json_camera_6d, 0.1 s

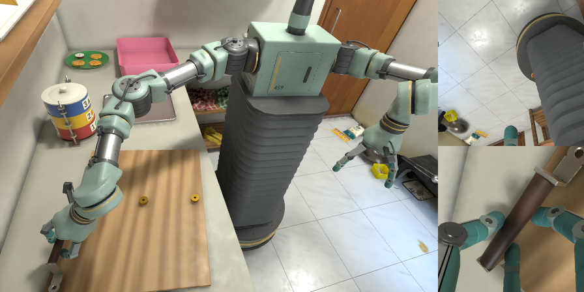R -408 242 625, -65 59 48, 75 40 53, 35, tips 0 -16 149, 25 16 147, -25 16 147. L 424 59 722, -10 72 69, -98 5 -20, 142, tips 0 82 147, 71 -41 147, -71 -41 147. Base. Camera 732, 10 -72 -69
{"right": {"position": [-0.408, 0.242, 0.625], "rotation": [-0.117, -0.699, 0.705, 0.748, 0.405, 0.526], "gripper": 0.035, "thumb": [0.000, -0.016, 0.149], "index": [0.025, 0.016, 0.147], "middle": [-0.025, 0.016, 0.147]}, "left": {"position": [0.424, 0.059, 0.722], "rotation": [0.181, 0.697, -0.694, -0.978, 0.053, -0.201], "gripper": 0.142, "thumb": [0.000, 0.082, 0.147], "index": [0.071, -0.041, 0.147], "middle": [-0.071, -0.041, 0.147]}, "base": [0.000, 0.000, 0.000]}

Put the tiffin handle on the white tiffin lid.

{"right": {"position": [-0.406, 0.208, 0.595], "rotation": [-0.117, -0.698, 0.706, 0.748, 0.406, 0.526], "gripper": 0.019, "thumb": [0.000, -0.012, 0.148], "index": [0.025, 0.014, 0.147], "middle": [-0.025, 0.014, 0.147]}, "left": {"position": [0.424, 0.058, 0.722], "rotation": [0.181, 0.697, -0.694, -0.978, 0.053, -0.201], "gripper": 0.142, "thumb": [0.000, 0.082, 0.147], "index": [0.071, -0.041, 0.147], "middle": [-0.071, -0.041, 0.147]}, "base": [0.000, 0.000, 0.000]}
